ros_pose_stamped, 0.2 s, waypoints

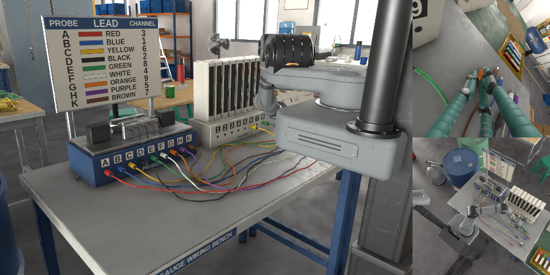R 487 -490 21, 0 -81 -59, 0 -59 81, 18. Base. Camera -257 768 480, 69 -65 -33, -69 -73 0
pose: {position: {x: 0.4868, y: -0.4902, z: 0.0212}, orientation: {x: 0.891, y: -0.001, z: -0.001, w: 0.453}}
gripper: {position: 0.0178}
base: {forward: 0.0000, left: 0.0000, turn_left: 0.000}

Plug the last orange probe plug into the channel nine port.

pose: {position: {x: 0.4868, y: -0.4902, z: 0.0382}, orientation: {x: 0.891, y: 0.000, z: -0.001, w: 0.453}}
gripper: {position: 0.0000}
